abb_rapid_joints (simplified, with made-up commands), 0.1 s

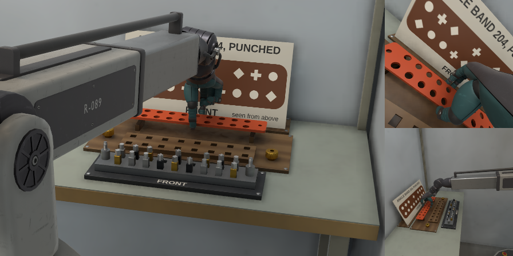R joints -14 82 263 7 -45 -11, 862 228 39, 0 0 -100, 93 37 0, 48, tips 16 14 122, 24 78 123, 6 78 123, -8 30 73, -16 31 63. Torso joints 696. Base. Camera -280 -465 604, 78 48 -41, 53 -84 3
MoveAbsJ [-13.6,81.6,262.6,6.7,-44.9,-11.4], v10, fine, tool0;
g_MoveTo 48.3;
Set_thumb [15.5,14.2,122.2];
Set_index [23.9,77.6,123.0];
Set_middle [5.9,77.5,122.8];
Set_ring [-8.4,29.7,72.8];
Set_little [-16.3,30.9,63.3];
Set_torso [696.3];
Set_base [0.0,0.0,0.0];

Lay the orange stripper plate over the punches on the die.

MoveAbsJ [-13.5,83.8,247.9,6.5,-47.2,-11.2], v600, fine, tool0;
g_MoveTo 33.7;
Set_thumb [17.4,41.7,115.0];
Set_index [22.7,63.8,121.2];
Set_middle [5.4,62.7,118.8];
Set_ring [-8.4,28.7,68.8];
Set_little [-15.9,30.3,59.8];
